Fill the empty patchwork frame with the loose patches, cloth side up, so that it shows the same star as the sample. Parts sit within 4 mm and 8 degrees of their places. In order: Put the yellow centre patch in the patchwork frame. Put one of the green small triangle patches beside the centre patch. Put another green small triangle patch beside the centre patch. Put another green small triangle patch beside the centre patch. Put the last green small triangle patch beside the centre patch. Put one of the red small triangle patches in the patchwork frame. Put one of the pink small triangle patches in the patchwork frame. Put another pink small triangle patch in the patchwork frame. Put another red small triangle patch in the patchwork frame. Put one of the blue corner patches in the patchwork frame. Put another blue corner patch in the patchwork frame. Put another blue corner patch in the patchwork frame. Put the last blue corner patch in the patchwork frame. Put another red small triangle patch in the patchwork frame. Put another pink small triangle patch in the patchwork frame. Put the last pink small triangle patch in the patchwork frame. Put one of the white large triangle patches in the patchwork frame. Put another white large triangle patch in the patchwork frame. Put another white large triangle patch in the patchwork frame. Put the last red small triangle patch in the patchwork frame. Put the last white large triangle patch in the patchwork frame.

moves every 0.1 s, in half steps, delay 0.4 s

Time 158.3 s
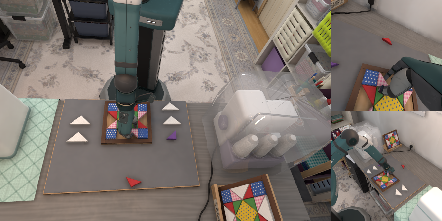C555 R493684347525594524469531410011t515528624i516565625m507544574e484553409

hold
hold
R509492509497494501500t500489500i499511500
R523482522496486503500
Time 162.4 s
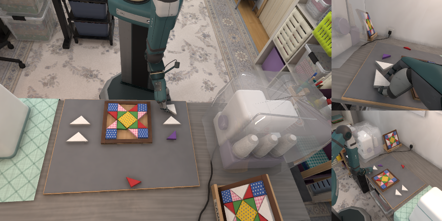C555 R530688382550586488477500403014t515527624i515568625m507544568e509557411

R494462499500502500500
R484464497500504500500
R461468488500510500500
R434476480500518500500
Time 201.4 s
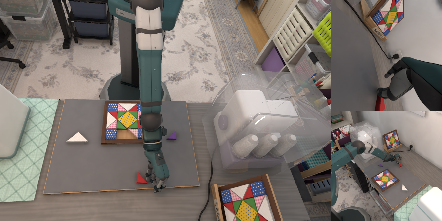C555 R514686296476587458556477420020t515522624i515572625m506543574e497582399

R470502484500504500500
R468500487498504499500
R468502494498504499500
R466502497500504500500
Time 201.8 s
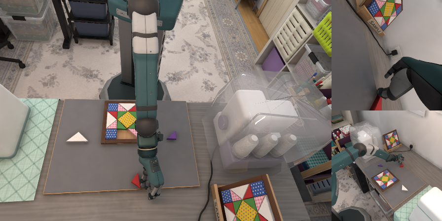C555 R509686290474587459554477419020t515522624i515572625m506543574e495587398

R470500499500504500500
R483488499
R496478503502500501500
R498482513507498503500
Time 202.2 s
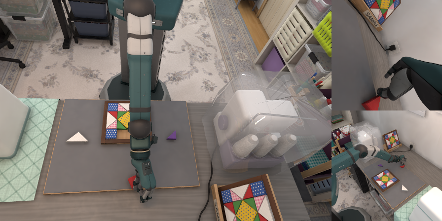C555 R503686288473587459551477417020t515522624i515572625m506543574e492588398

R495494524513498506500
R488500539521496508500
R485502550526494510500
R488506545524494509500
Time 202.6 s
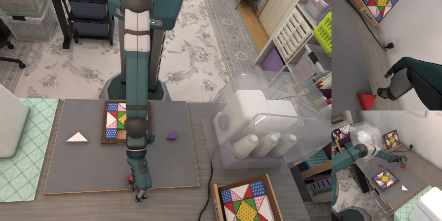C555 R500683288472587460550478416020t515522624i515572625m506543574e490586398

R493510530517496506500
R496510514510498502500
R497504505
hold
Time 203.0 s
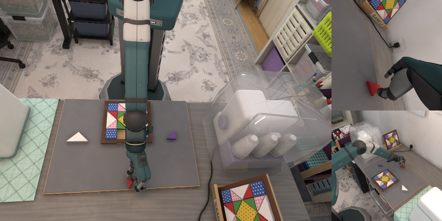C555 R497683297468591473554494416020t515522624i515572625m506543574e490578399

hold
R502516501496496503500t500505500i500496500
R502530505495492506500
R502526505497494505500
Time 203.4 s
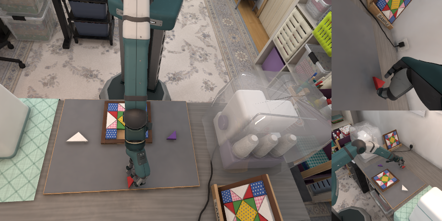C555 R496684300466591478555500416020t515522624i515572625m506543574e490576400

R501514503498496504500t500504500i500496500
hold
Rt500503500i500496500
Rt500504500i500496500
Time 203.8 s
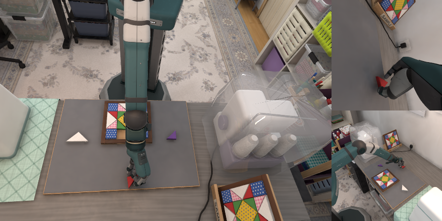C555 R497688301464590475558500418015t515526624i515569625m506543574e490578399

Ri500496500
Rt500501500i500499500
R500502500501502498500t500502499i500497499m500500498
R498502499503508493500m500500497
R499498497507512490500t501505499i501495499m500500497
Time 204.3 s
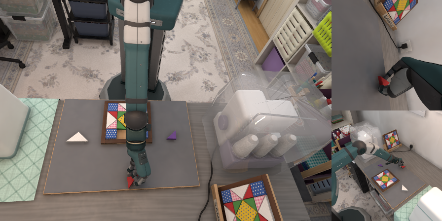C555 R497688301464589474559500419009t515530624i515565625m506543574e490579399

R499484497506510492500m500500497
R500468500m500500497
R499464506i500496499
R497464512t500504499
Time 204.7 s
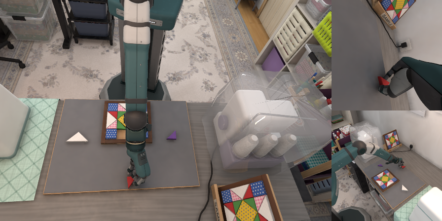C555 R497688301465591476557500418009t515530624i515564625m506543573e490579399

R491470533500502500500
R483474559501504498500
R477484582503504499500
R475496595503506499500
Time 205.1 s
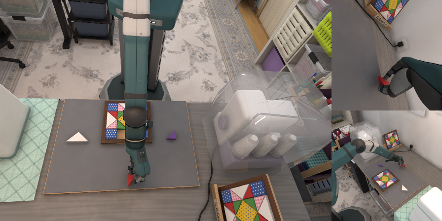C555 R497682302468592480553500415008t515531624i516564625m506544569e490574400

R473502600504506497500
R473504600504506497500
R473508591503506499500
R476516579503506499500
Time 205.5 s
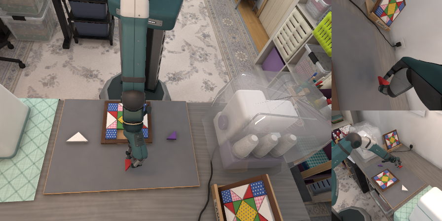C555 R493677315468593481551500414008t515530624i515564625m506543569e488562405

R483522554
R489526532
R493518514500502500500
hold
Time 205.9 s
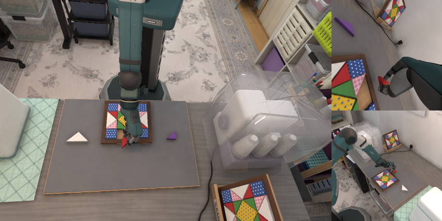C555 R489677334468593483547500412008t515530624i515564625m506543569e486551410

hold
R500502500502500501500
hold
hold
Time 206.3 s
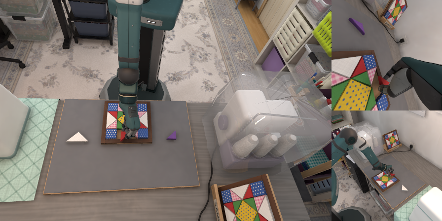C555 R486681342469594484545499411008t515530624i515564625m506543569e485551410

R497502501498496504500
R495504502497492507500
R496510503496494505500
R499514502
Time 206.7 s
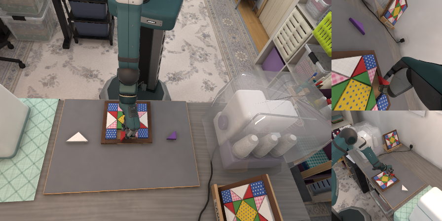C555 R486681342469594484545500411008t515530624i515564625m506543569e485551410

R500516500
R498514499500500500500
R500510500
R500504500
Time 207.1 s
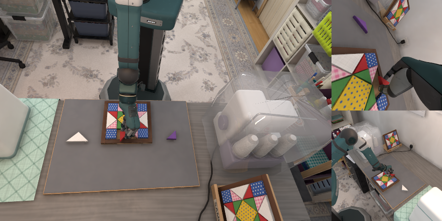C555 R485682342466592481549500413008t515530624i515564625m506543569e485551410

hold
hold
Rt500503499i500497499
Rt500501500i500499500
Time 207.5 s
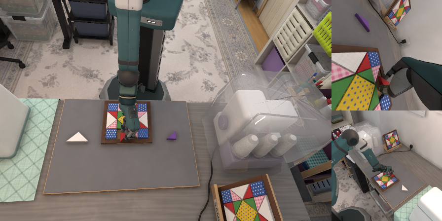C555 R485684342466592481549500413008t515530624i515564625m506543569e485553409

Rt500499500i500501500
Rt500497500i500503500
Rt500497500i500503500
hold
Rt500498500m500500502
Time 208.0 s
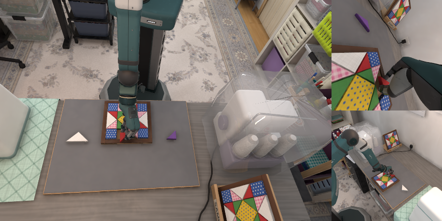C555 R485684342466592481549500413009t515530624i515564625m506543569e485553409

Rm500499503
R500502500502500501500m500499503
R499500497511500501500m500500502
R499498493520500500500m500501502
R499496493526500501500
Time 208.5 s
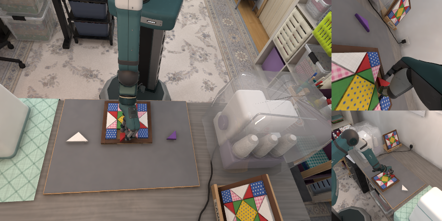C555 R485684342466592481549500413014t515527624i515567625m506543569e485553409

R498496495526500501500m500501502
R495498502515502501500
R490500511
R490500513500502500500
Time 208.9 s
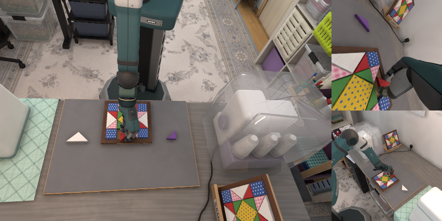C555 R485684342466593490549509413015t515526624i515568626m506543573e485553409

R490502511500502500500
R491502509
R491502509503502499500
R492506507513502500500
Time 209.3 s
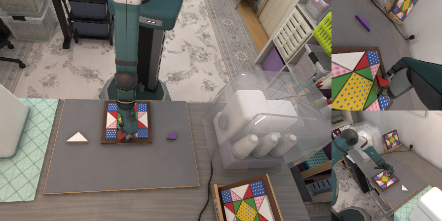C555 R484683343465594499548517414015t515526624i515568626m506544574e484552410

R491508505524502500500
R492506503520502500500
hold
R499502502
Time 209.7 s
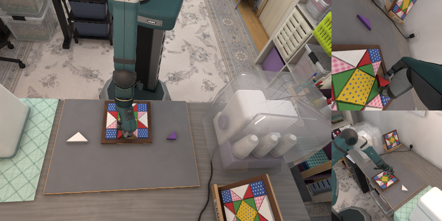C555 R482683345465594501547518413015t515526624i515568626m506544574e483551410

R499500502
R501488498
R503478495
R504484497
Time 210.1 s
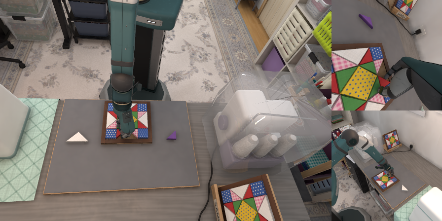C555 R481684346465593512546528416015t515526624i515568626m506544574e483552409

hold
hold
hold
R488492497499506497500t500492500i500509500
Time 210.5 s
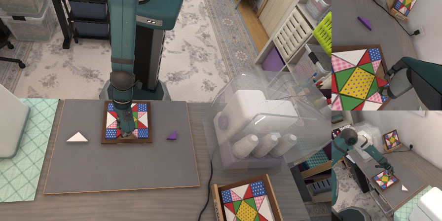C555 R481681346466593512546528416015t515526624i515568626m506544574e483550411

R475484493497516496500
R454486489495528491500
R436492485493540488500i500502500
R418498481490550484500
R406500480486556482500
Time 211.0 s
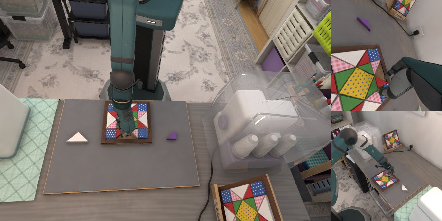C555 R481680345466593512545527415018t515524624i515570626m506544574e482549411

R400502482482556483500
R402504483479556483500
R409512486479550483500
R422524487482542487500
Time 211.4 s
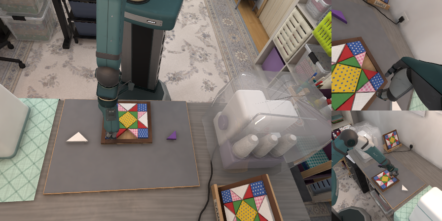C555 R468677342478596515521519404027t515518624i515576626m506544574e475549412

R446532492486526491500
R470534497491514496500
R487522500
hold
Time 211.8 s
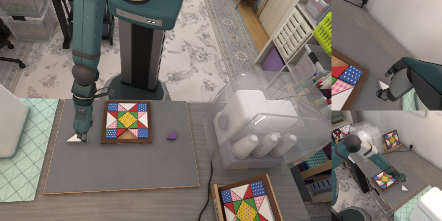C555 R449678338496600507482506402027t515518624i515576626m506544574e465552412

hold
hold
R500516500t501506500i500495500
R503528499
